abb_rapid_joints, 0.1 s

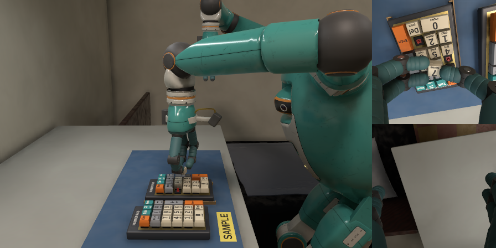R joints 125 69 -67 119 116 -98 -8, 392 -133 221, 0 0 -100, 0 100 0, 126, tips 0 -75 146, 12 74 147, -12 74 147. L joints 73 101 -49 115 -81 83 115, 425 396 70, 0 1 -100, 18 98 1, 11, tips 0 15 130, 12 -13 131, -12 -13 131. Torso joints 403. Camera 337 1071 349, 11 -96 -25, -99 -12 -1
T_ROB_R: MoveAbsJ [124.7,68.9,-67.1,119.1,115.9,-97.8,-8.5], vmax, fine, tool0;
T_ROB_R: g_MoveTo 126.1;
T_ROB_R: Set_thumb [0.0,-74.9,145.6];
T_ROB_R: Set_index [11.5,73.6,146.7];
T_ROB_R: Set_middle [-11.5,73.6,146.7];
T_ROB_L: MoveAbsJ [72.6,101.0,-49.1,114.9,-81.1,83.4,115.5], vmax, fine, tool0;
T_ROB_L: g_MoveTo 11.4;
T_ROB_L: Set_thumb [0.0,15.2,129.6];
T_ROB_L: Set_index [11.5,-13.3,130.8];
T_ROB_L: Set_middle [-11.5,-13.4,130.8];
Set_torso [402.6];

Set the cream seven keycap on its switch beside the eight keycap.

T_ROB_L: MoveAbsJ [71.1,101.4,-49.7,111.9,-81.3,81.9,124.4], vmax, fine, tool0;
T_ROB_L: g_MoveTo 0.0;
T_ROB_L: Set_thumb [0.0,12.2,128.3];
T_ROB_L: Set_index [11.5,-11.1,129.4];
T_ROB_L: Set_middle [-11.5,-11.2,129.5];
